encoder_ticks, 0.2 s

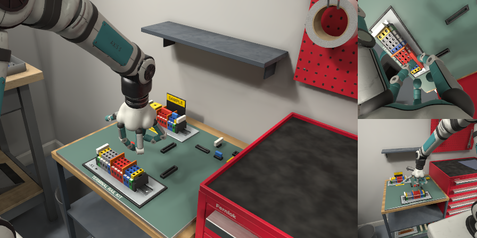R joints -12 16 113 9 45 100, 548 134 117, 9 13 -99, -6 -99 -14, 104, tips 0 -126 121, 11 -2 148, 16 22 108, -16 22 108, -9 -2 148. Torso joints 594. Base. Camera 4 -411 650, 70 51 -50, 61 -80 3
1911,2234,3328,2150,2560,3187,104,0,-126,121,11,-2,148,16,22,108,-16,22,108,-9,-2,148,594,0,0,2048

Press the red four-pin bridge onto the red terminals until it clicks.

1883,2201,3390,2153,2534,3209,104,0,-126,121,4,-2,145,16,22,108,-16,22,108,-1,-1,143,594,0,0,2048
